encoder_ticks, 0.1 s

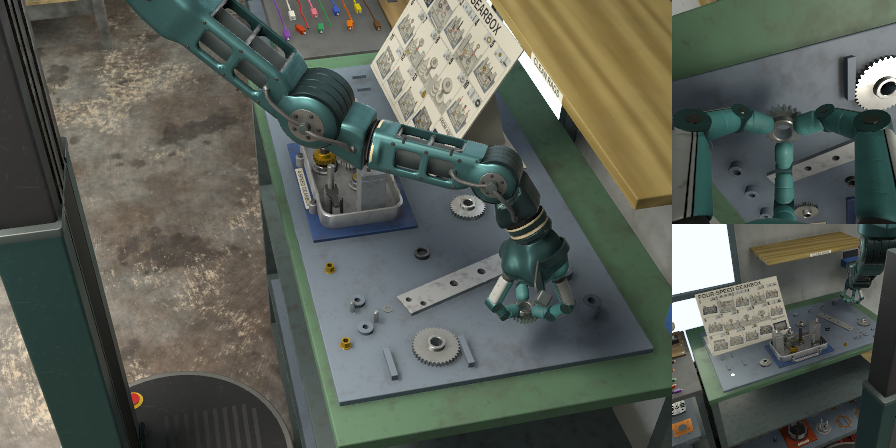R joints 29 46 39 -12 -47 -161, 594 -308 938, 0 0 -100, -73 68 0, 22, tips 0 -20 135, 16 9 136, -17 10 136. Torso joints 800. Base. Camera 151 -1169 1941, 14 73 -66, 98 -19 -1
2381,2575,2494,1911,1514,214,22,0,-20,135,16,9,136,-17,10,136,800,0,0,2048

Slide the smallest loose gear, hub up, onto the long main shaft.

2381,2568,2526,1915,1491,208,7,0,-9,128,0,0,123,0,0,123,800,0,0,2048
